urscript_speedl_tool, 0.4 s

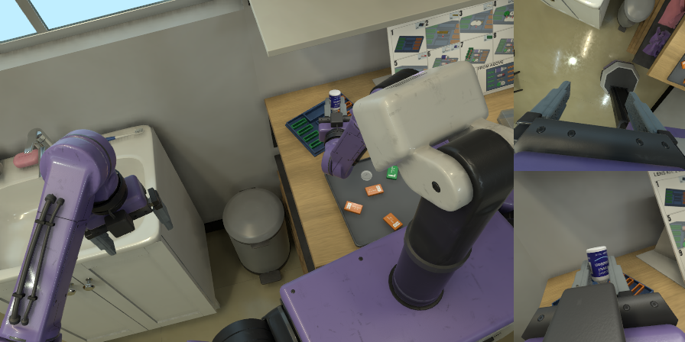R 98 900 834, 6 3 100, 100 0 -6, 31. L -295 623 321, 0 100 0, 92 0 40, 94. Base. Camera 1827, -12 82 56, 99 14 0

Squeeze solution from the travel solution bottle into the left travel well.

speedl(in_tool([0.000, 0.000, 0.000, 0.00, 0.00, 0.00]), a=5) # right
rq_move(252) # right
speedl(in_tool([0.000, 0.000, 0.000, 0.00, 0.00, 0.00]), a=5) # left
rq_move(0) # left
set_base([0.000, 0.000, 0.000])
